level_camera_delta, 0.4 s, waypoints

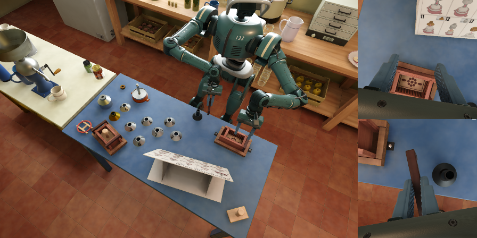R 191 999 741, -7 91 -41, -99 0 16, 12. L 318 891 473, -17 92 -36, -90 0 44, 56. Base. Camera 1152, 0 85 53, 100 0 0

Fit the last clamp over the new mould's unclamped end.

R500500500500500500488 L500500500 B501568456
